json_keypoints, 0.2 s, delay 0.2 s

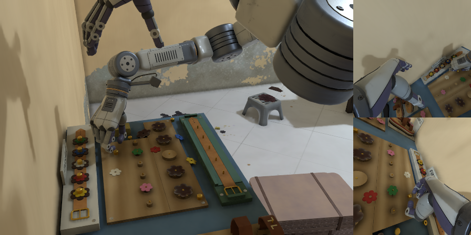R 662 -161 14, 0 0 -100, 49 87 0, 12, tips 17 28 107, 17 66 108, 7 44 74, -10 40 66, -21 41 58. L 611 28 355, 0 0 -100, -100 0 0, 96, tips 15 12 123, 21 -106 124, 4 -106 125, -13 -107 122, -28 -104 102. Base. Camera 608 659 546, -12 -87 -48, -99 14 -1
{"right": {"points": [662.7, -161.6, 133.8, 654.7, -175.0, 13.8, 670.1, -147.3, 13.9], "thumb": [17.4, 28.1, 106.5], "index": [17.4, 65.7, 107.6], "middle": [6.7, 43.8, 74.2], "ring": [-10.0, 40.2, 66.0], "little": [-21.5, 40.5, 58.1]}, "left": {"points": [611.4, 27.7, 475.0, 553.3, 27.7, 355.0, 669.3, 27.7, 354.9], "thumb": [15.1, 12.0, 123.1], "index": [21.1, -105.7, 124.2], "middle": [4.0, -106.2, 125.3], "ring": [-12.5, -106.9, 121.6], "little": [-28.1, -104.4, 102.2]}, "base": [0.0, 0.0, 0.000]}

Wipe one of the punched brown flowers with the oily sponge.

{"right": {"points": [628.2, -207.1, 138.0, 625.4, -217.8, 17.5, 626.9, -186.3, 18.8], "thumb": [17.4, 28.2, 106.5], "index": [17.4, 65.5, 107.6], "middle": [6.7, 43.9, 73.8], "ring": [-10.0, 40.1, 65.9], "little": [-21.4, 40.0, 58.6]}, "left": {"points": [611.4, 27.5, 474.9, 553.4, 27.6, 355.0, 669.4, 27.5, 354.9]}, "base": [-0.2, 0.0, 0.000]}
